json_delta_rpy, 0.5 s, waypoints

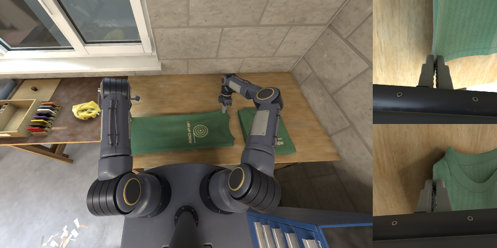R 562 -282 805, -36 -1 -93, -93 -5 36, 4. L 525 353 806, -36 -2 -93, -93 -5 36, 4. Base. Head -2 61. Camera 40 -3 1584, 48 -2 -88, -4 -100 0

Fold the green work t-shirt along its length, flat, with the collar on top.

{"right": {"position": {"x": 20.2, "y": 0.8, "z": -19.5}, "rotation": {"roll": -0.4, "pitch": 0.9, "yaw": 0.2}, "grip": 0.00}, "left": {"position": {"x": 19.2, "y": 1.4, "z": -19.2}, "rotation": {"roll": 0.1, "pitch": 0.6, "yaw": 0.0}, "grip": 0.00}, "base": {"forward": 0.0, "left": 0.1, "turn_left": 0.0}, "head": {"pan": -0.1, "tilt": 0.0}}
